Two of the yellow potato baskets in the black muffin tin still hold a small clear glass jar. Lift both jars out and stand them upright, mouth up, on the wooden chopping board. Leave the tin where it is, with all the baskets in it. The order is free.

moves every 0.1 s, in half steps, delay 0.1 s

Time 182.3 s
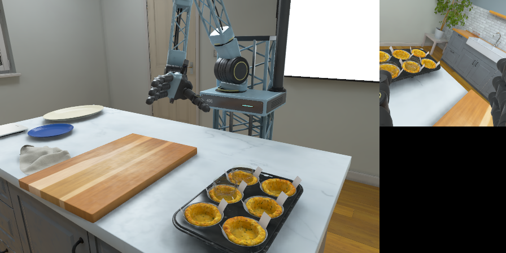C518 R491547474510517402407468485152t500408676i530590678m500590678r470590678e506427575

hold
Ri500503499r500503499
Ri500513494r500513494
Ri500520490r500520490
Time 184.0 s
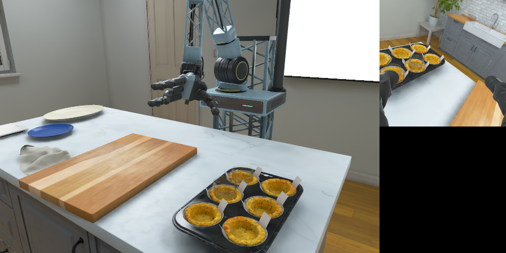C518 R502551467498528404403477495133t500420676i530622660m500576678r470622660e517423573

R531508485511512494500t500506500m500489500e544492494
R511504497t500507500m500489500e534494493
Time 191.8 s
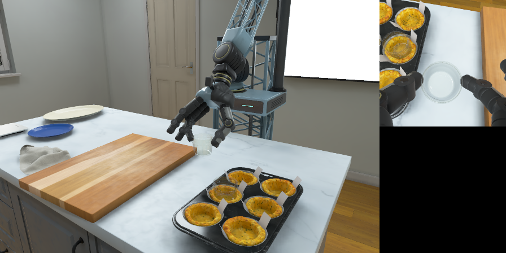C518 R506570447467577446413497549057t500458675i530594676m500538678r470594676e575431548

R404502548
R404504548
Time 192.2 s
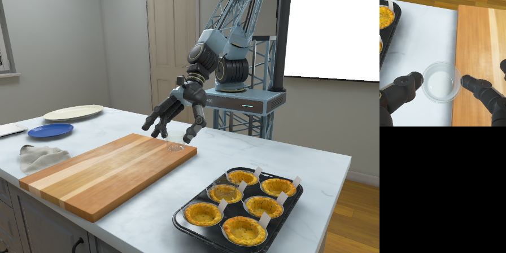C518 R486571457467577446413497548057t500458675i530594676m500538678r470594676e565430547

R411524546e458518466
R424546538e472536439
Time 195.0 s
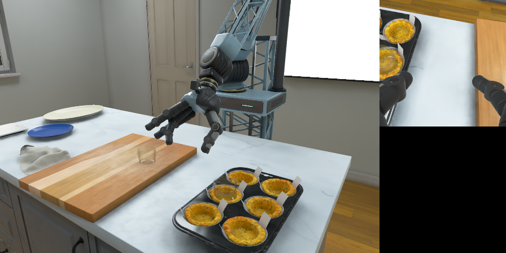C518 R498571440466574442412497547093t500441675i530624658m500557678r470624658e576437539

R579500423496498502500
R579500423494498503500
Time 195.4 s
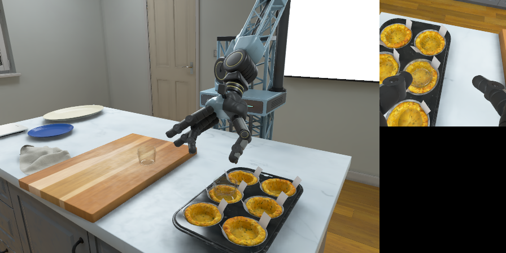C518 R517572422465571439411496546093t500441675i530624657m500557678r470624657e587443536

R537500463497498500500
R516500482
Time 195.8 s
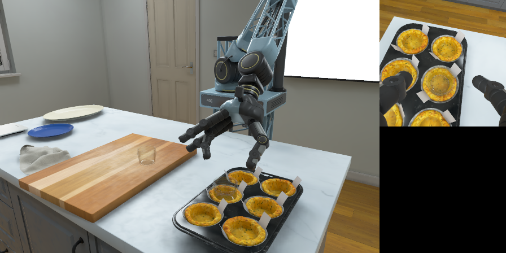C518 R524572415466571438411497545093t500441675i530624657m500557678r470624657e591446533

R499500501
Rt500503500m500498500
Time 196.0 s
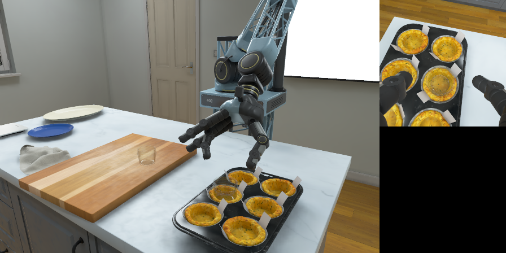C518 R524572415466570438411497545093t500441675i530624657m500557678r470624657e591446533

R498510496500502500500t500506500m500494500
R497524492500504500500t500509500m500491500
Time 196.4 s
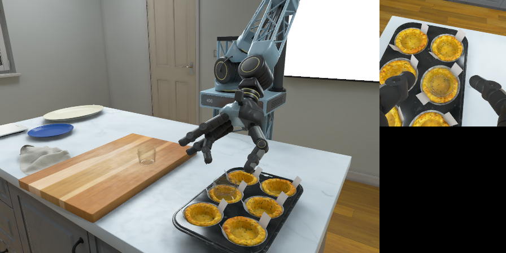C518 R524575414465571439412497547081t500447675i530624657m500551678r470624657e592448531

R494552486t500501500m500499500
R495542493500502500500t500504500i500498501m500494500r500498501
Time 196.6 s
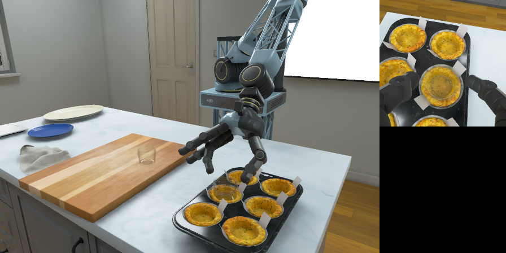C518 R523582412464571439413497549068t500453676i530624657m500545678r470624657e595454527

R497528497t500501500i500501499m500499500r500501499
R500520497t500505500m500495500
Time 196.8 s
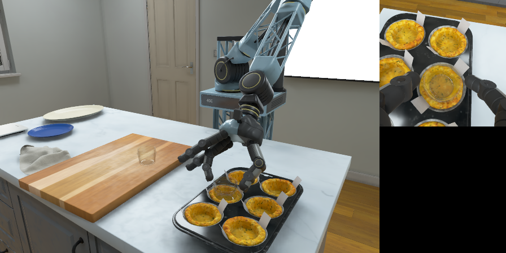C518 R522586411463571440413497549067t500453676i530623658m500544678r470623658e597458524

R503510497t500505500m500496500
R503502497t500502500i500500501r500500501e517512499
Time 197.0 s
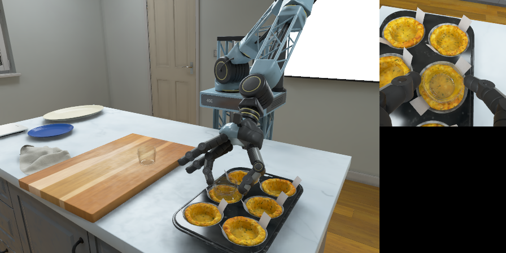C518 R523588411463571440413497549064t500455676i530625657m500542678r470625657e598460522

Rt500505500i500495505m500491499r500495505e514510499
R503500500t500508499i500493506m500486498r500493506e507504501
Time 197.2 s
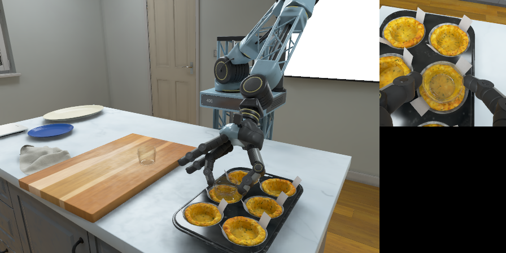C518 R523588411463571440413497549061t500457676i530625656m500541678r470625656e600461522

Ri500491508m500485497r500491508
Rt500510498i500490508m500484497r500490508
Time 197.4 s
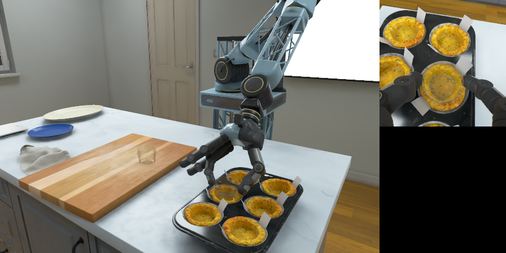C518 R523588411463571440413497549058t500458676i530619662m500540678r470619662e600462522

Rt500509498i500493505r500493505
R504502501t500510498i500494504m500484497r500494504
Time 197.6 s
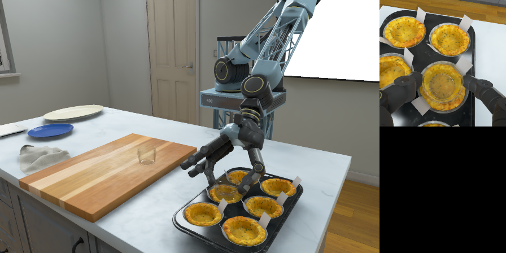C518 R523588411463571440413497549058t500458676i530614666m500540678r470614666e600462522

R507500501i500496503r500496503
R507500501i500495503r500495503
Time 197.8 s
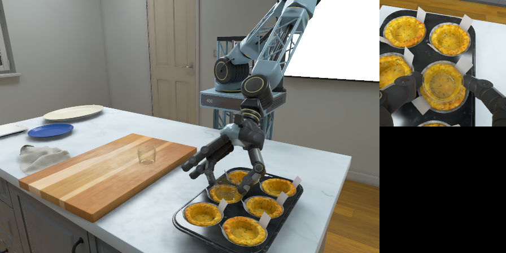C518 R523588411463571440413497549058t500459675i530610669m500540678r470610669e601462522

hold
R503498500i500498501r500498501
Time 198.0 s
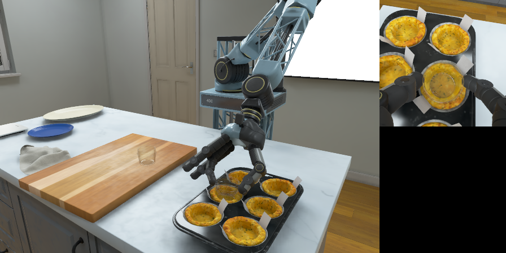C518 R524588411463571440413496549058t500459675i530607671m500540678r470607671e601462523

R503494500i500497501r500497501
R501486499i500496502r500496502
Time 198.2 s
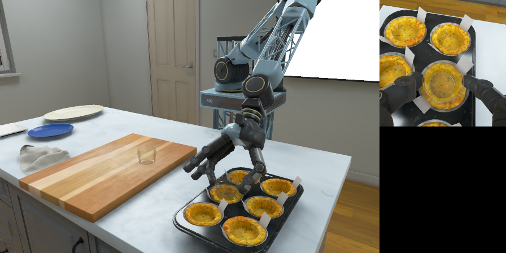C518 R524587411463571440413496549058t500459675i530606671m500540678r470606671e601462523

R500476500
R497466500t500509499i500495503m500483497r500495503
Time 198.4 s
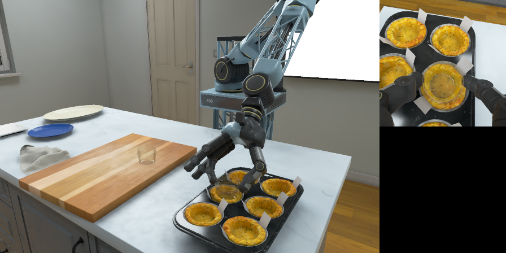C518 R524586411463571440413496549058t500459675i530603673m500540678r470603673e600461523

R494464500
R494476500
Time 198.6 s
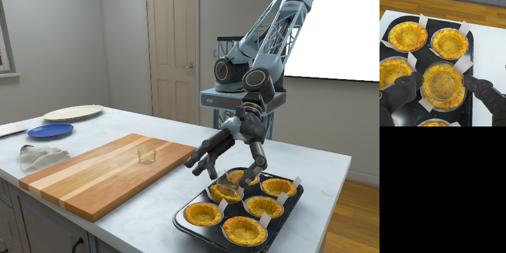C518 R524583411463571440413496549058t500459675i530601674m500540678r470601674e598458525

R499490501
hold
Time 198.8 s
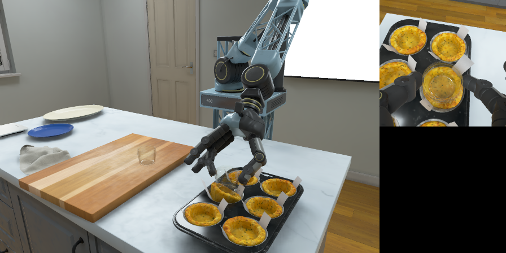C518 R523580411463571440413497549058t500458676i530599675m500539678r470599675e596455526

hold
hold
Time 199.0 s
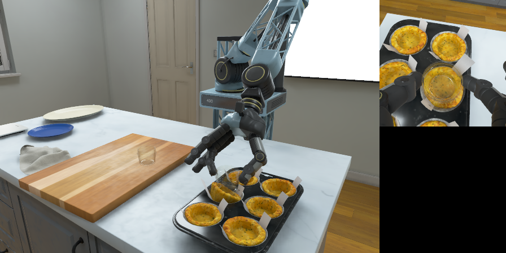C518 R523580411463571440413497549058t500458676i530598675m500539678r470598675e595455526

hold
R499508501
R497518503
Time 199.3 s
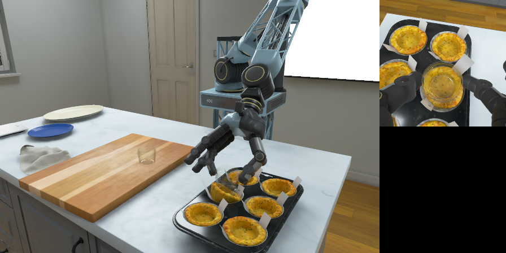C518 R523580411463571440413497549058t500458676i530598675m500539678r470598675e595455526

R496524502e521524486
R496524502499500501500e518524487
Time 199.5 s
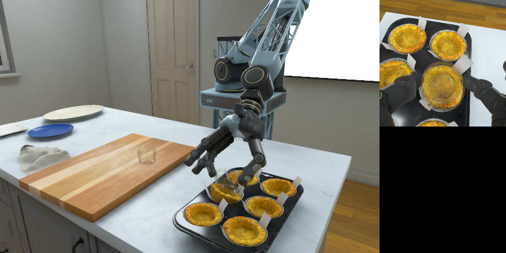C518 R523582411463571440413497549058t500458676i530598675m500539678r470598675e597456525

R497522500e514522488
R499518501e512518490
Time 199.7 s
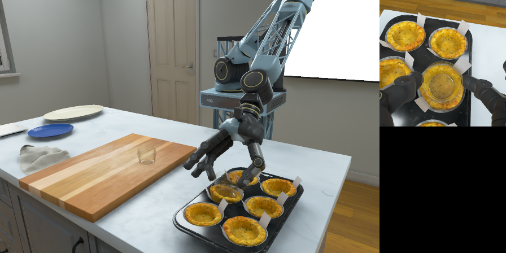C518 R523585411463570439413497549058t500458676i530598675m500539678r470598675e598459524

R501512501e511514494
R503506503e508508497
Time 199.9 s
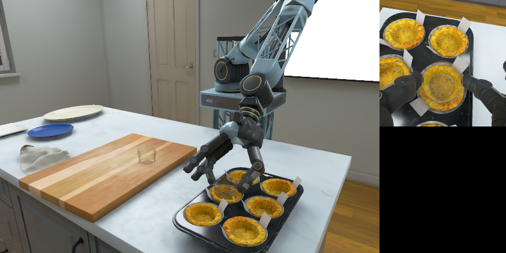C518 R522586411463570439413497549058t500458676i530598675m500539678r470598675e600461523

R506502503e507504501
R509500502e506502503
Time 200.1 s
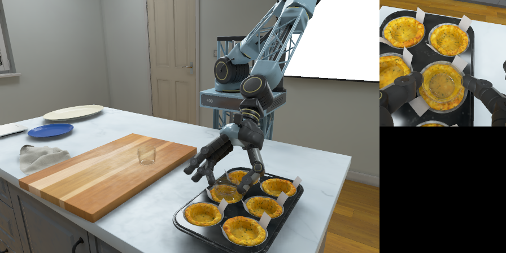C518 R523588411463570439413497549058t500458676i530598675m500539678r470598675e601462522

Re504502501
hold
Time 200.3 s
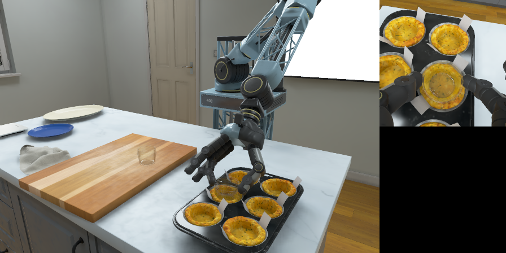C518 R523588411463570439413497549058t500458676i530598675m500539678r470598675e601462523

hold
R503498500
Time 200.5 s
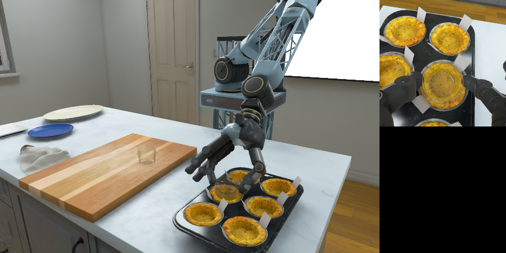C518 R524588411463570439413496549058t500459676i530598675m500539678r470598675e602462523

R500492500
R497486500
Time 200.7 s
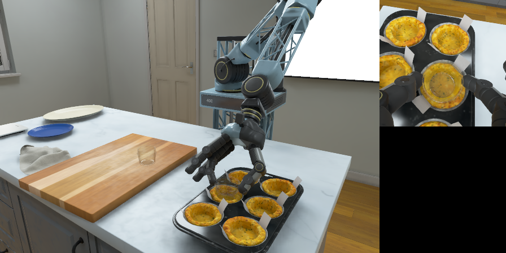C518 R524587411463570439413496549058t500459676i530598675m500539678r470598675e602462523

R497478500
R497472500
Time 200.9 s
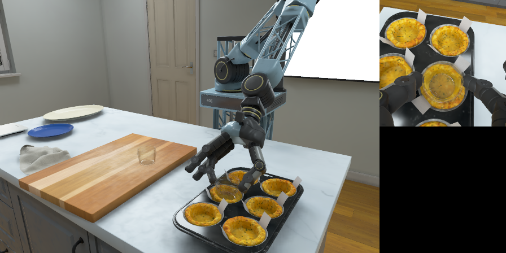C518 R523586411463570439413496549058t500458676i530598675m500539678r470598675e601461523

R496472502
R494476500
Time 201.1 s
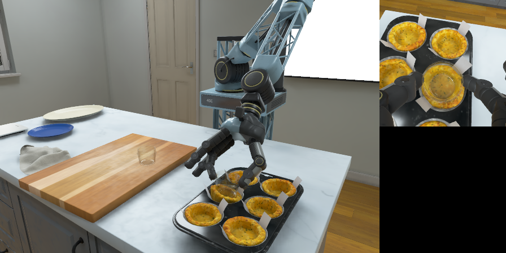C518 R523584411463570439413496549058t500458676i530598675m500539678r470598675e599458525

R497484500
hold
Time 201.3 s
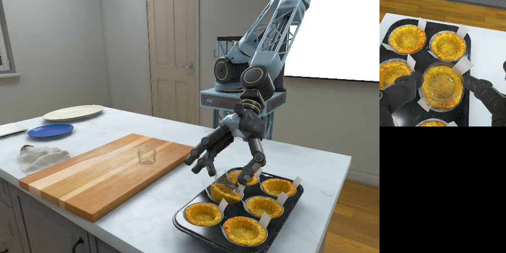C518 R523581411463570439413497549058t500458676i530598675m500539678r470598675e597456526

hold
R500498500
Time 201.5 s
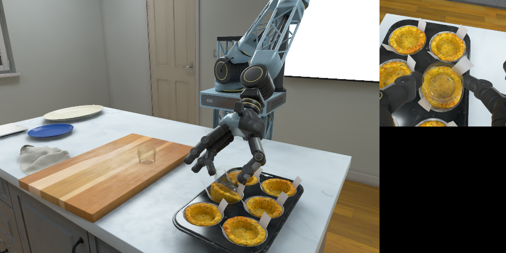C518 R523580411463570439413497549058t500458676i530598675m500539678r470598675e596455526

hold
R499508501
R500520500
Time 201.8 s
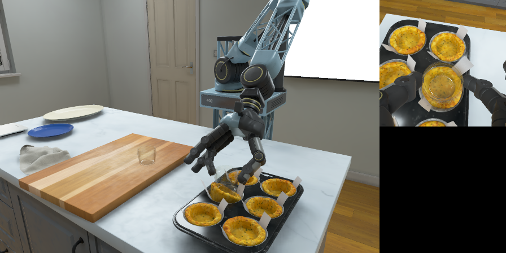C518 R523580411463570439413497549058t500458676i530598675m500539678r470598675e596455526

R499526499
R499526499
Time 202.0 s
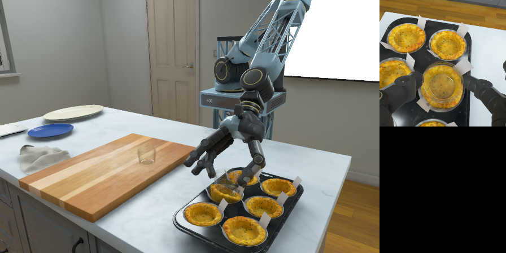C518 R523583411463570439413497549058t500458676i530598675m500539678r470598675e597457525

R499520501
R499516501
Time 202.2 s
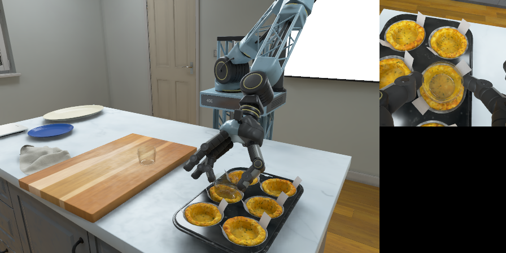C518 R523586411463570439413497549058t500458676i530598675m500539678r470598675e599460523

R499512501
R500508500
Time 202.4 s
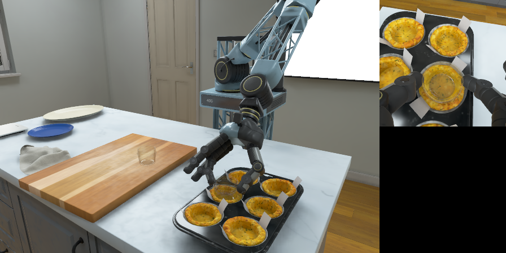C518 R522587411463570439413497549058t500458676i530598675m500539678r470598675e600461522

R500504500
hold
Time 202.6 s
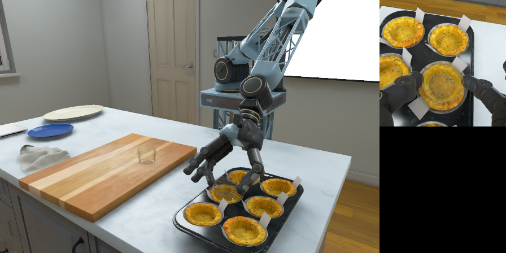C518 R522588411463570439413497549058t500458676i530598675m500539678r470598675e601462522

hold
R503506503499500507500
R510506504496500516500
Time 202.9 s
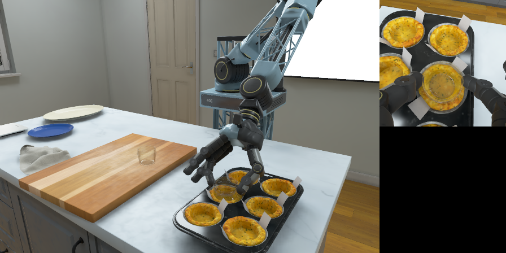C518 R522588411463570439413497549058t500458676i530598675m500539678r470598675e601463522

R516504504495500523500
R516502504494500524500
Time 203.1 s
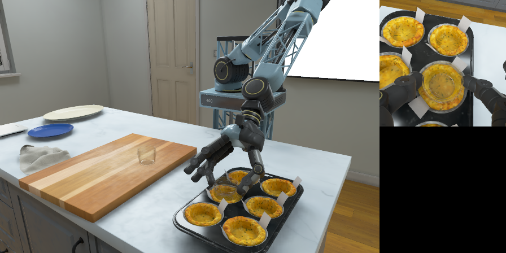C518 R523588411461569439413494549058t500458676i530598675m500539678r470598675e609468522

R511502502495500517500
hold
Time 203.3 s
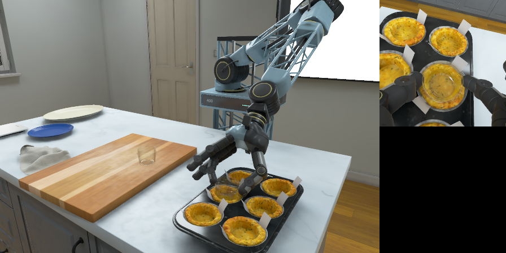C518 R524588412454563437414486549058t500459676i530598675m500539678r470598675e621477524

R501502499
hold
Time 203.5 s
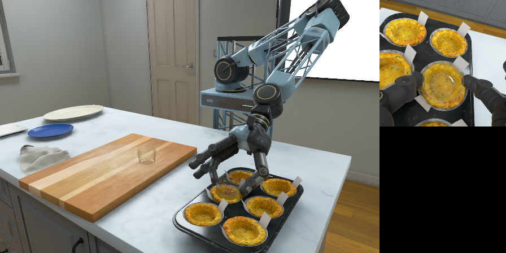C518 R525588412452561437415484550058t500459676i530598675m500540678r470598675e625481524

hold
hold
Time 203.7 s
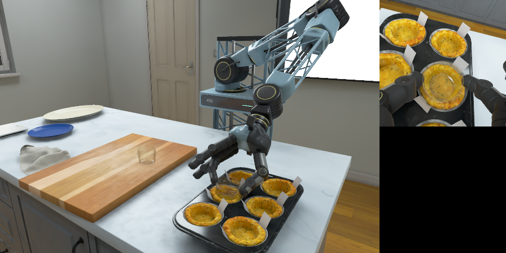C518 R525588412452560437415484550058t500459676i530598675m500540678r470598675e625481524

R504498501
R504494501e503498506
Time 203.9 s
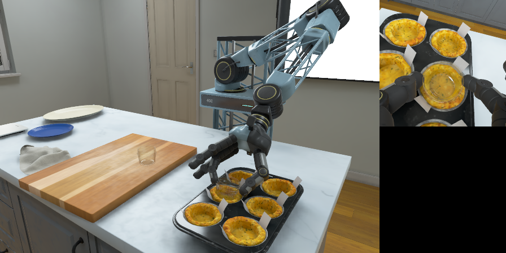C518 R525588412452560437415484550058t500459676i530598675m500540678r470598675e625482524

R507488501e503494508
R507484501e498484509
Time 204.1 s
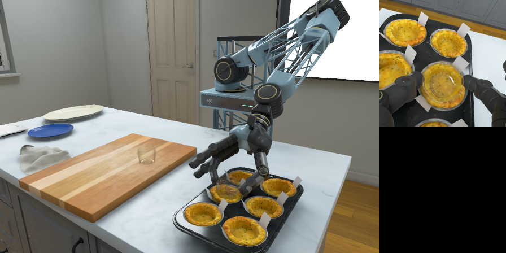C518 R525587412452560437415484550058t500459676i530598675m500540678r470598675e626481525

R503478503501502493500e472456507
R499478501504500487500e439428504
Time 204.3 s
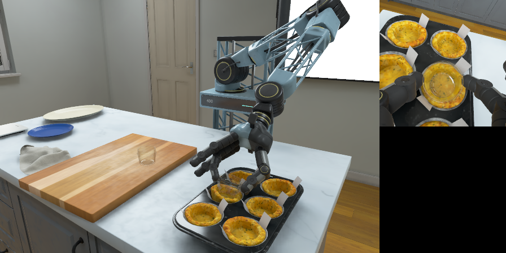C518 R525586412452560437415484550058t500459676i530598675m500540678r470598675e626480526

R491478498505500483500e407406501
R487480499506500479500e380398498
